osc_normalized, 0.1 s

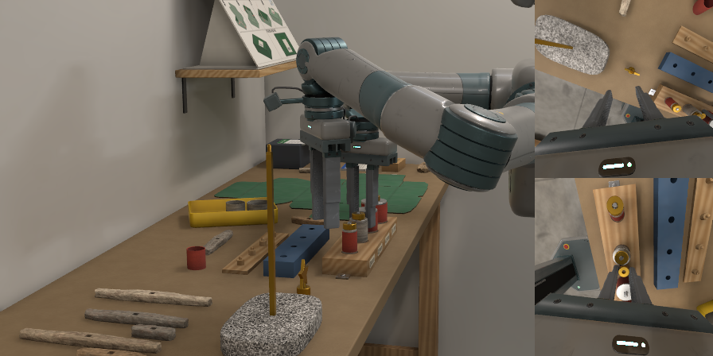R 406 164 864, 1 0 -100, 97 -24 1, 24. L 405 462 942, 0 0 -100, 53 -85 0, 55. Base. Camera 47 1859 1290, 31 -93 -19, -95 -31 -2

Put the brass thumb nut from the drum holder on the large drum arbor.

[0.003, -0.026, 0.067, 0.000, 0.000, 0.000, 1.00, 0.000, 0.000, 0.000, 0.000, 0.000, 0.000, 0.15, 0.000, 0.000, 0.000]
